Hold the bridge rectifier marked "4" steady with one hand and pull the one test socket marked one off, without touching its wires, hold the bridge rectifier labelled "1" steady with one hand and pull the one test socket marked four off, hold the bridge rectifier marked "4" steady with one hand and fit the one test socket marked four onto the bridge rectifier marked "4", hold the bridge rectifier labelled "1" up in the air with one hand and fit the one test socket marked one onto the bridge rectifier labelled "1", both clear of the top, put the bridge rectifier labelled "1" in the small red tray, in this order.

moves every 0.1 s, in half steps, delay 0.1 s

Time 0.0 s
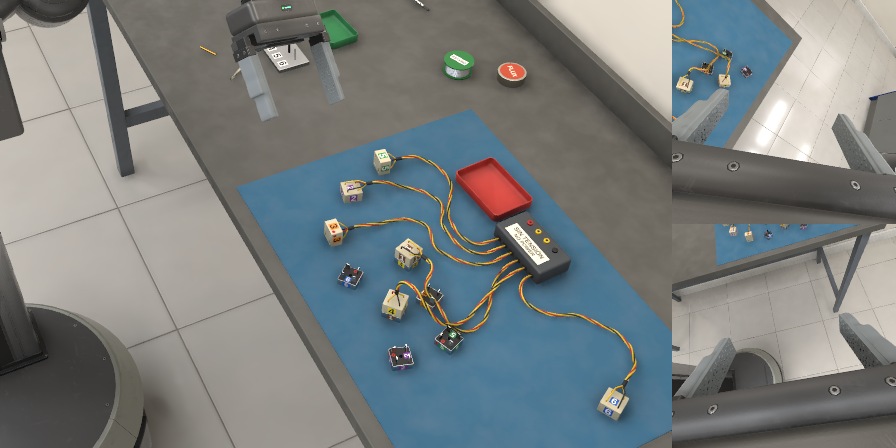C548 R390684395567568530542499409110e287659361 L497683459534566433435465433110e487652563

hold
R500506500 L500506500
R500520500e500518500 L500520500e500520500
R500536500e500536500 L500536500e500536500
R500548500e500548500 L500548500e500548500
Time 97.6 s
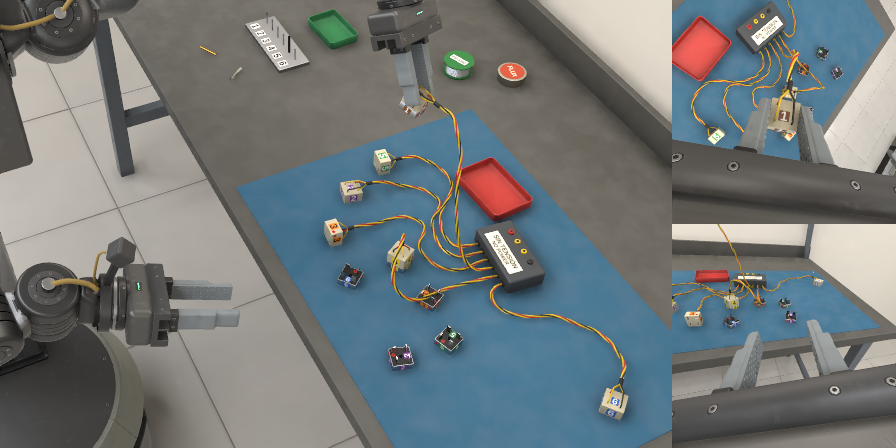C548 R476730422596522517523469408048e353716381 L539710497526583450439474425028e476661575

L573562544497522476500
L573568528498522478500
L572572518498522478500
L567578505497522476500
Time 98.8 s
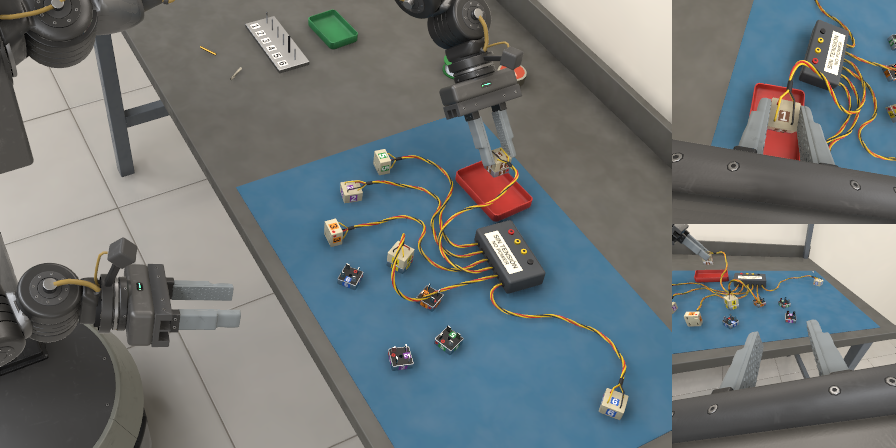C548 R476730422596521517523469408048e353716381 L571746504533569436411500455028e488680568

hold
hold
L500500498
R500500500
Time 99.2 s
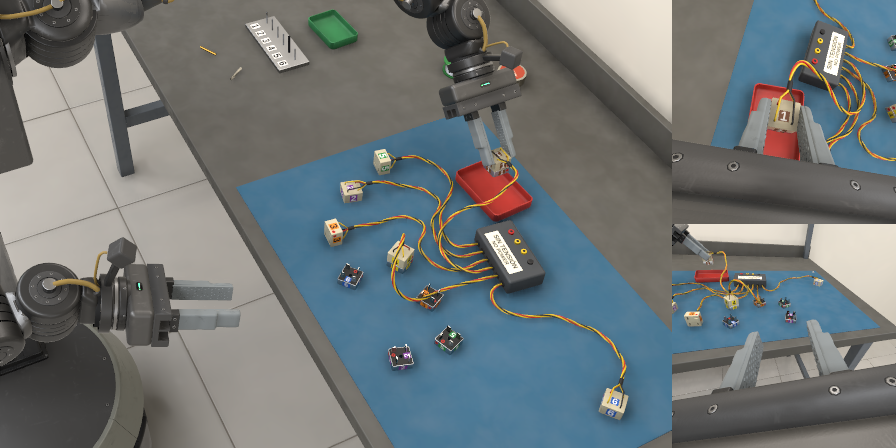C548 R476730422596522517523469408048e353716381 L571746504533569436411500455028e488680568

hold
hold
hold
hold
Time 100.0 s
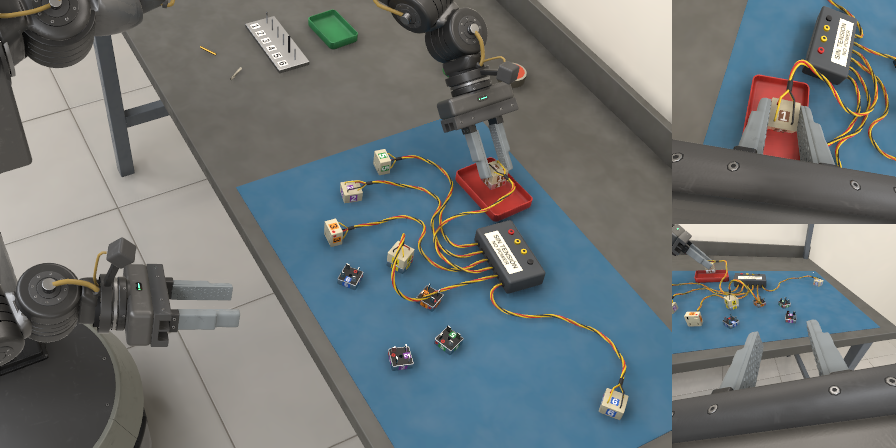C548 R477731422596522517523469408048e353716381 L571755503532569436411500455028e489684566

L498514500
hold
hold
hold
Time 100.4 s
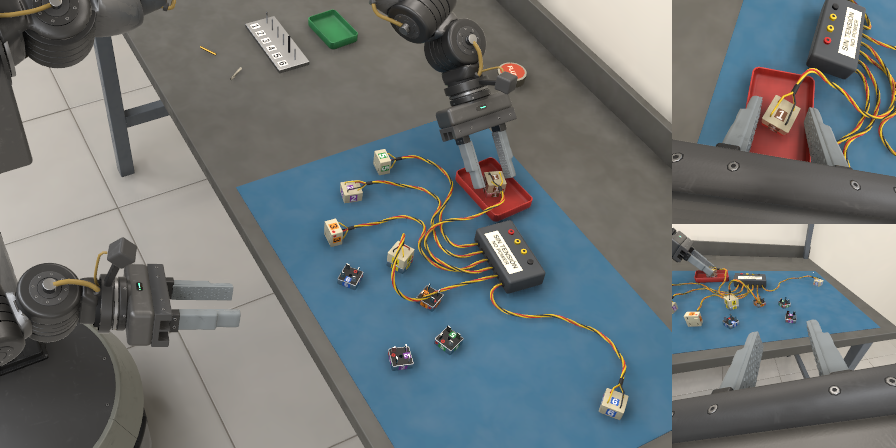C548 R476730422596521517523469408048e353716381 L571757503532569436411500455046e490684565

hold
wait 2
L498498502
hold
hold
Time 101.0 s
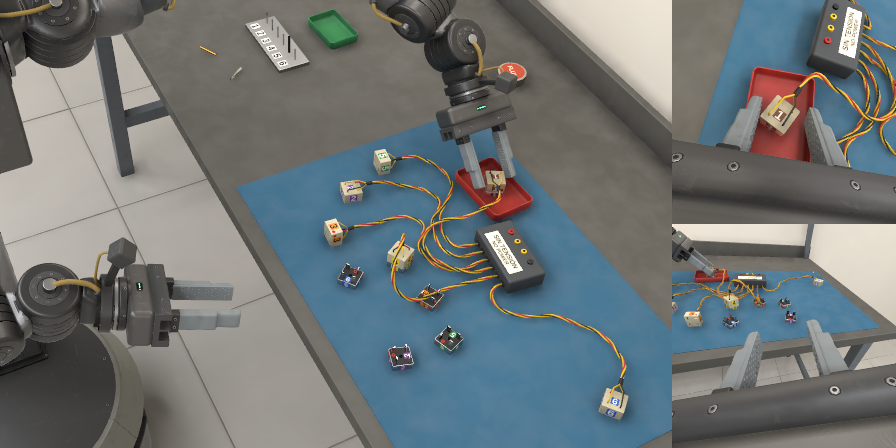C548 R477731422596522517523469408048e353716381 L571757504532569436411500455046e490684566

hold
L493470511
L486442524
L482428534e468466536
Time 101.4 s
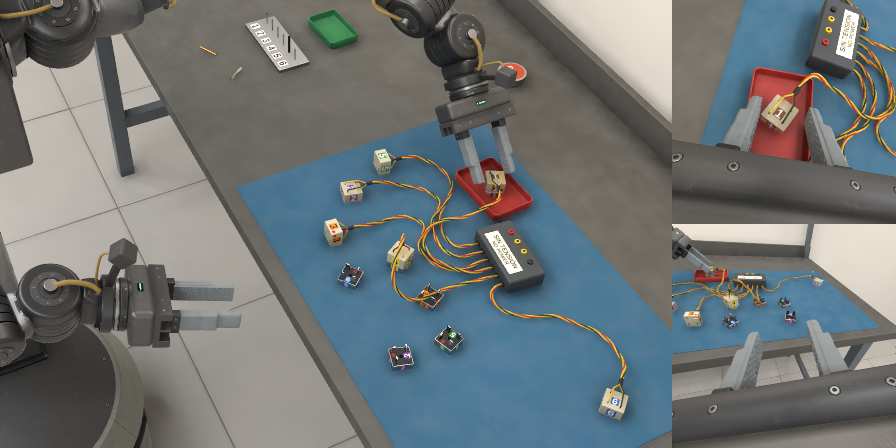C548 R477731422596522517523469408048e353716381 L570752506532569436411500455046e487681568

R496498500 L480430534e467470534
L482432536e467468532
L482440536500500500500
L488464523
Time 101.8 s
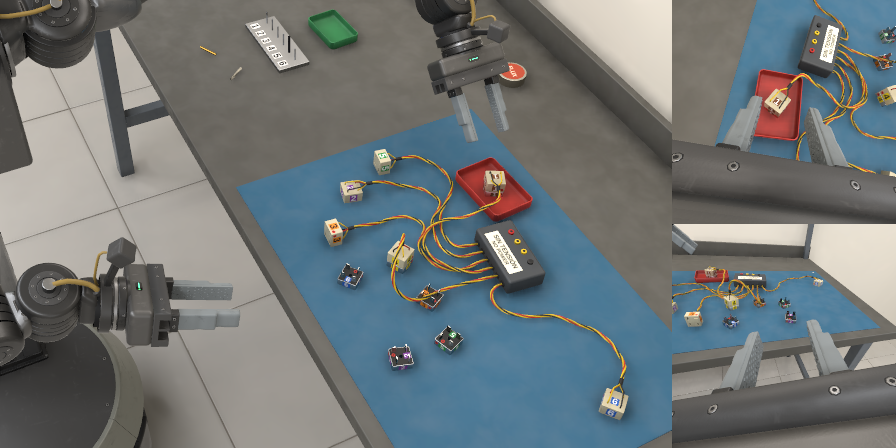C548 R477730422596522517523469408048e353716381 L566738514533569436411500455046e481674575

L495486509
L500498500
hold
hold
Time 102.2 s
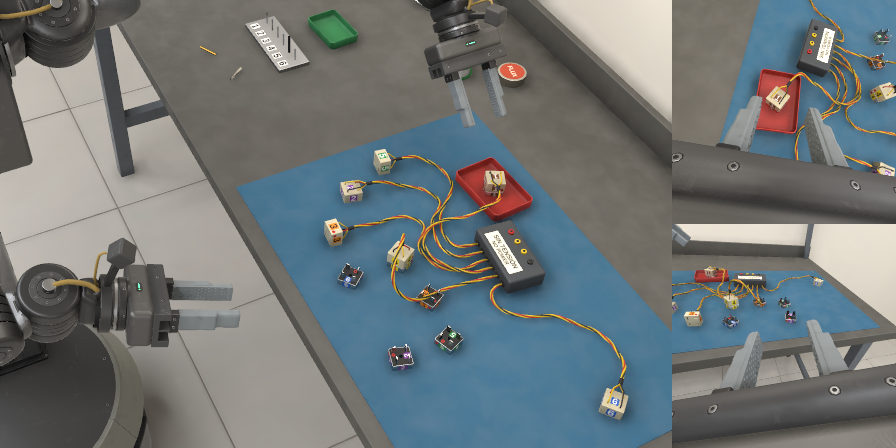C548 R477731422596522517523469408048e353716381 L565736515533569436411500455046e480673575

hold
hold
hold
hold
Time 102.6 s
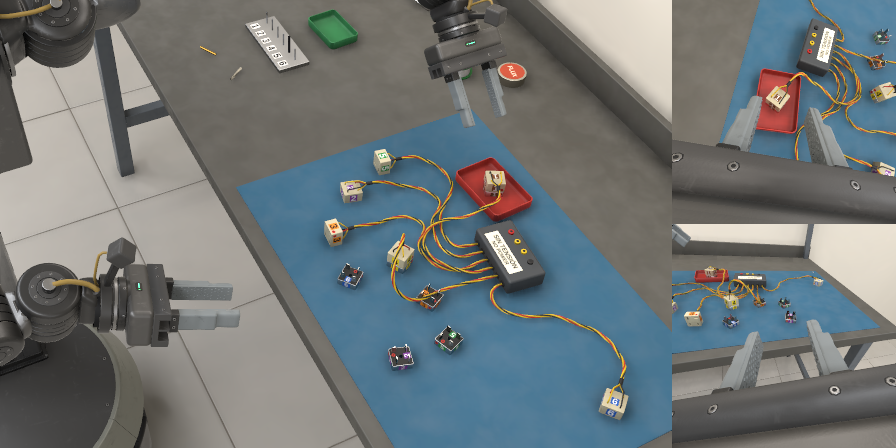C548 R476731422596522517523469408048e353716381 L565736515533569436411500455046e480673575

hold
hold
hold
hold
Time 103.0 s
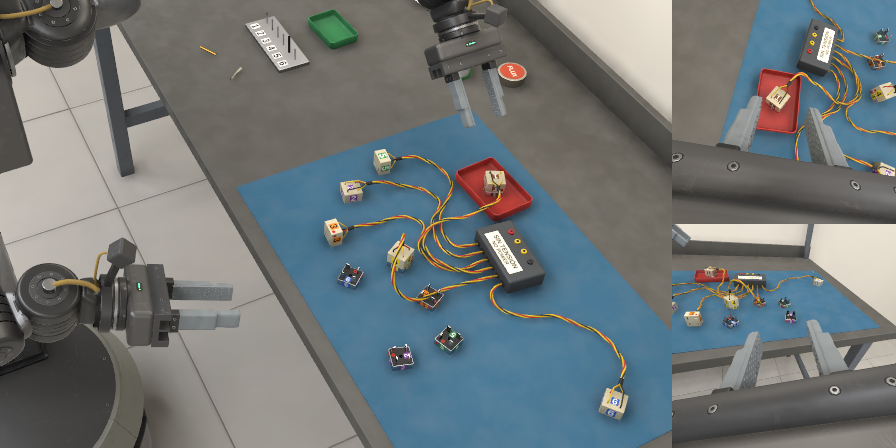C548 R476731422596522517523469408048e353716381 L565736515533569436411500455046e480673575

hold
hold
hold
hold
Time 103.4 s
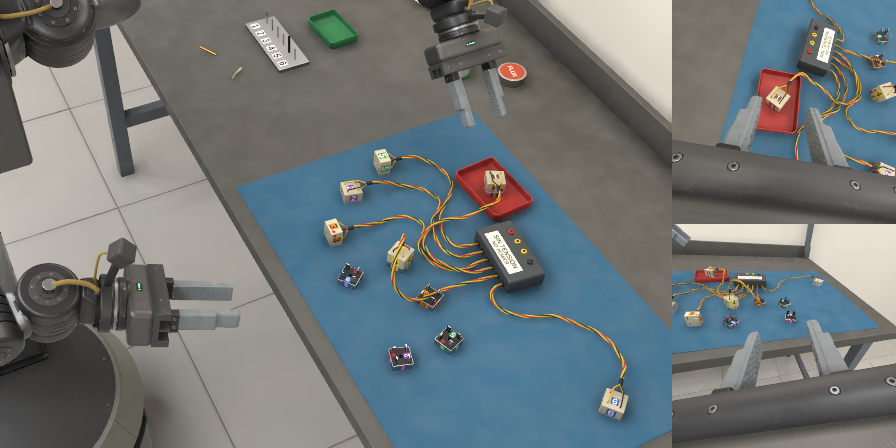C548 R476731422596522517523469408048e353716381 L565736515533569436411500455046e480673575

done
